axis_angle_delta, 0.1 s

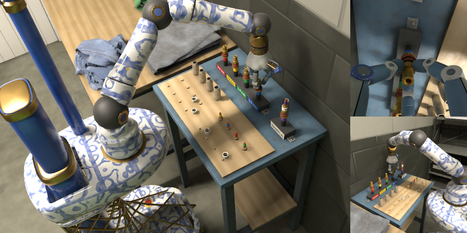R 596 -28 109, 0 -1 -100, -94 34 0, 15, tips 0 -16 146, 13 8 146, -14 7 146. Base. Camera 1 -877 1101, 19 65 -74, 89 -43 -14

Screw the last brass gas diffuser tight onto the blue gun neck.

position: -0.1 0.0 0.0; rotation: 0.00 0.00 1.00 15.5; gripper: 1.6; thumb: 0.0 -0.1 0.0; index: 0.1 0.0 0.0; middle: -0.1 0.0 0.0
base: 0.0 0.0 0.0
